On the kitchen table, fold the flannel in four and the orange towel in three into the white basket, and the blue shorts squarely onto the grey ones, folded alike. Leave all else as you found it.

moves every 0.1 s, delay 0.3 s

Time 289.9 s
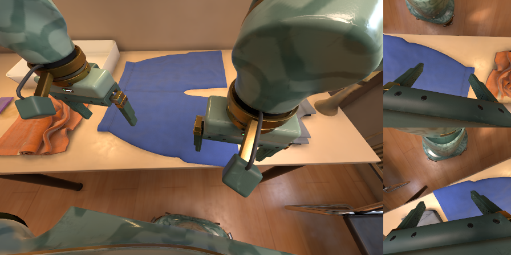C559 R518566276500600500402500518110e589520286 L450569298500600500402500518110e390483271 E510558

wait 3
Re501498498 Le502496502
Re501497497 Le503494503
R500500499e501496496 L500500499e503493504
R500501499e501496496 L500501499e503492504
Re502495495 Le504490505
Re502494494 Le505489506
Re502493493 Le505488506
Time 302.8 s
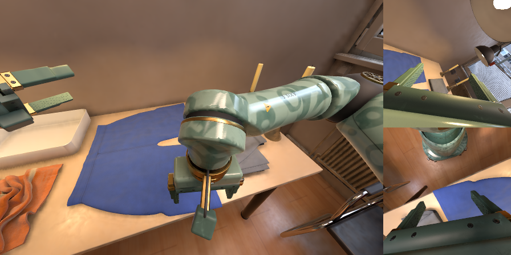C542 R506583282500600500400500492110e575532305 L431532324551504586558425469110e363524216 E495542

L492541513466481446500e500533523
L500546508466483459500e502525526
L503551503466486473500e504518527
L503550497467490487500e505512527
L503548491468494497500e506508527
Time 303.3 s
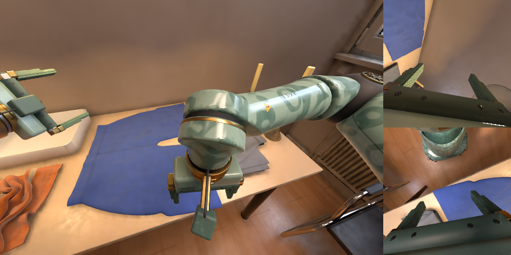C542 R506583282500600500400500492110e575532305 L421547333524522594457415531110e362544224 E495542

L505543485469499503500e506504526
L508536480470504506500e506500525
L509529476472508508500e507497525
L509523474474510509500e507495524
L508516474476511509500e508494524
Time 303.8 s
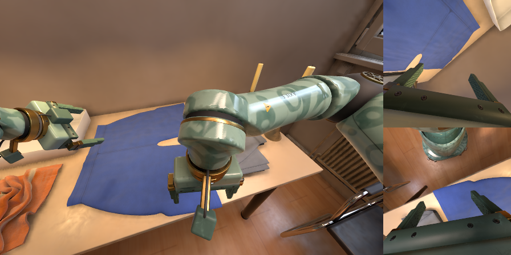C542 R506583282500600500400500492110e574532305 L423572329518570569441451564110e364550238 E495542

L506510475478512509500e508492522
L504505477481513509500e507491519
L502501479484513508500e507491516
L501499482486512507500e506491514
L500498484488512506500
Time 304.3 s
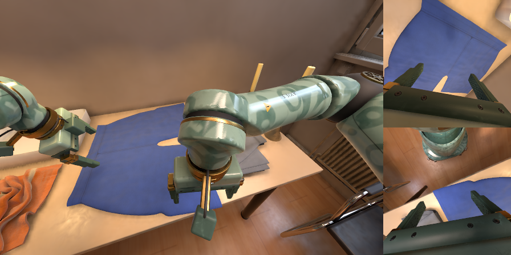C542 R506583282500600500400500492110e574532305 L426582316512595529464477590110e368547250 E495542

L499497487490510506500
L499496490492508505500
L500496493494507503500
L500497495496505502500
L499498497498503502500
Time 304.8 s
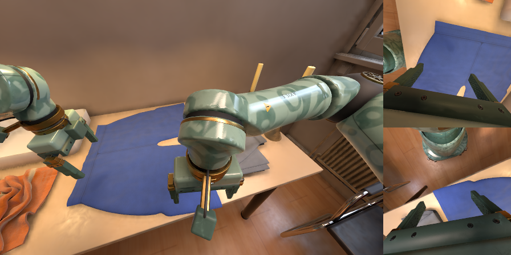C542 R506582282500600500400500492110e574532305 L426581308503600506486495599110e371542257 E495542

L499498498499501501500
L500499499
hold
hold
hold
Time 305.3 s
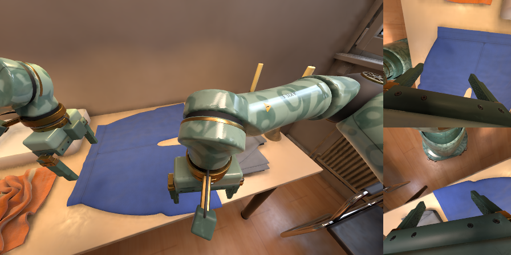C542 R506582282500600500400500492110e574532305 L426580306500600500492500600110e372540259 E495542

R499499499499501501500
R497499497498502501500
R496499495496504502500e501501500
R493499493493507504500e503502499
R491498491491509505500e505506500
R489496489489511505500e503507500
R486494487486513506500e504509500
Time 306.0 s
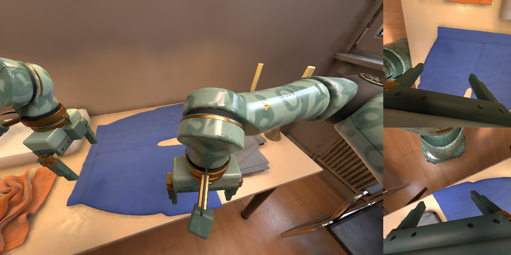C542 R505582281498600496400498496110e575533305 L426580306500600500492500600110e372540259 E495542

R483491486483516507500e507510500
R482488485480518507500e507512499
R479484485477521507500e507513499
R477480486475523507500e508513498
R476476488471524507500e509514498
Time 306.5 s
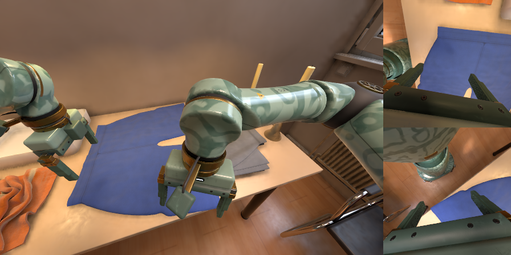C542 R498580275484596476403489520110e576536305 L426580306500600500492500600110e372540259 E495542

R475470490468525506500e509515497
R475466493464527504500e509515497
R476463498461527502500e510514496
R478463503459526500500e511513496
R480464508457525499500e512511495
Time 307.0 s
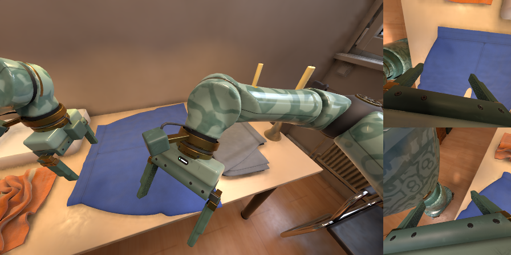C542 R486568268456572446422500563110e580543304 L426580306500600500492500600110e372540259 E495542

R483466513455525497500e514510495
R488470519453524494500e516508494
R493475524452523492500e518505492
R498479530451522491500e522502490
R505482535451521491500e526500488
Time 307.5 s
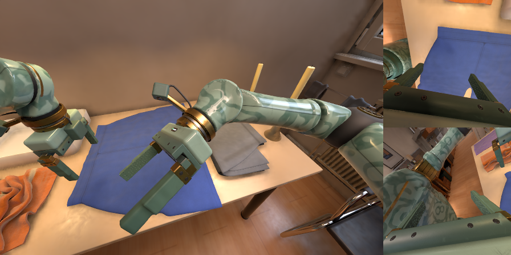C542 R474549272426525437458556572110e586549302 L426580306500600500492500600110e372540259 E495542

R514484541450521491500e530499485
R522485545449520493500e534498482
R530485548449519495500
R537486548448518497500
R544488545448518499500
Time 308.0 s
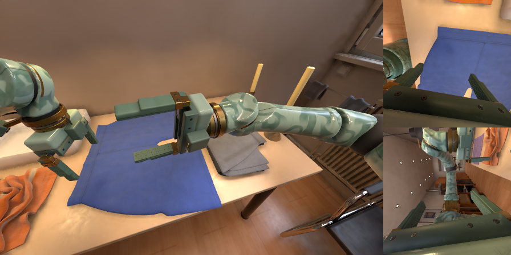C542 R475539290406492467490599506110e598549297 L426580306500600500492500600110e372541259 E495542

R548492542448518502500
R550496538450517504500
R550503534451517504500
R548511530454518503500e524490465
R544521527458520500500e520495469
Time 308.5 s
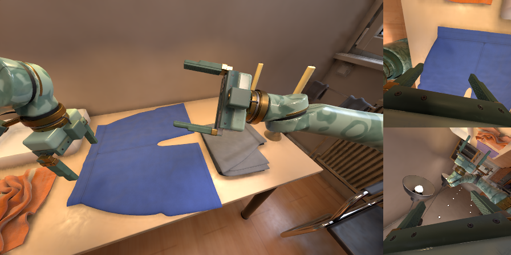C542 R497533314402485515479563425110e618547281 L426580306500600500492500600110e372540259 E495542

R541536524461520493500e515497475
R534543519470516485500e506497488
R525546511479510479500e501498498
R520545505485505475500e496498506
R518542500488500473500e495499510
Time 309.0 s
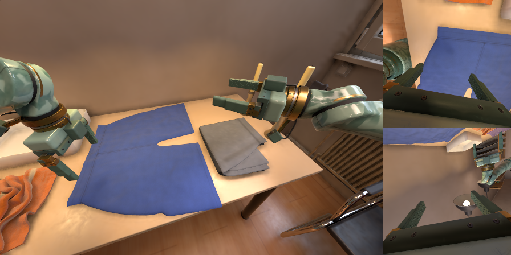C542 R522542330415511552447492415110e630542264 L426580306500600500492500600110e372540259 E495542

R517538495490496472500e493499513
R518535491491494472500e493499513
R519529489492491474500e492498513
R520525487492489475500e493498512
R520520486492488477500e493499512
